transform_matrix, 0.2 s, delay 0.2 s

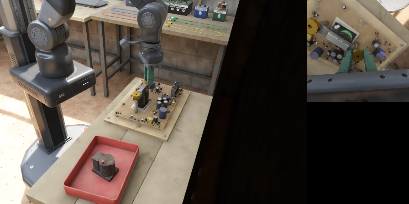R 504 84 942, 0 0 -100, -82 57 0, 25. Camera 922 -502 1375, -44 67 -59, 81 59 6
matrix: -0.572 -0.820 -0.004 0.504 -0.820 0.572 -0.002 0.084 0.004 0.002 -1.000 0.942; gripper: 0.025

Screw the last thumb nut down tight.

matrix: -1.000 -0.020 -0.005 0.505 -0.020 1.000 0.001 0.085 0.005 0.002 -1.000 0.943; gripper: 0.000
